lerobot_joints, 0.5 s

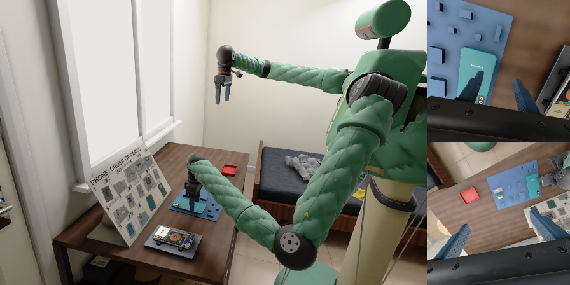R joints 93 22 -82 106 -86 98 -95, 681 82 504, 0 0 -100, 0 100 0, 110. L joints 18 43 -29 106 46 -98 39, 671 361 70, 0 0 -100, -13 99 0, 55. Torso joints 826. Camera 262 1160 720, 36 -86 -36, -91 -41 6
{"right_j1.pos": 92.6, "right_j2.pos": 21.8, "right_j3.pos": -81.8, "right_j4.pos": 106.0, "right_j5.pos": -85.5, "right_j6.pos": 98.1, "right_j7.pos": -95.4, "right_grip.pos": 100, "left_j1.pos": 17.7, "left_j2.pos": 43.1, "left_j3.pos": -28.6, "left_j4.pos": 105.8, "left_j5.pos": 46.1, "left_j6.pos": -98.0, "left_j7.pos": 39.0, "left_grip.pos": 50, "t1.pos": 826.3}

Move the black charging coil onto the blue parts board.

{"right_j1.pos": 92.5, "right_j2.pos": 21.9, "right_j3.pos": -81.8, "right_j4.pos": 106.0, "right_j5.pos": -85.6, "right_j6.pos": 98.1, "right_j7.pos": -95.5, "right_grip.pos": 100, "left_j1.pos": 13.7, "left_j2.pos": 50.8, "left_j3.pos": -23.6, "left_j4.pos": 102.3, "left_j5.pos": 51.6, "left_j6.pos": -92.5, "left_j7.pos": 32.0, "left_grip.pos": 50, "t1.pos": 827.1}
